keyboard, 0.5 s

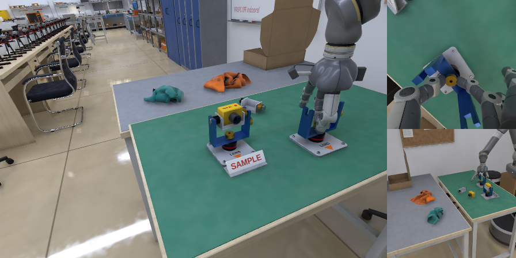R 329 318 512, 0 100 -1, 29 1 96, 20, tips 0 -24 175, 30 108 169, 0 20 177, -30 108 169. Camera 384, -4 52 85, 100 8 0

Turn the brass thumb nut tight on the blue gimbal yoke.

> q16 z8 thumb 0 -16 5 index 0 6 -4 middle 0 22 7 ring 0 6 -4
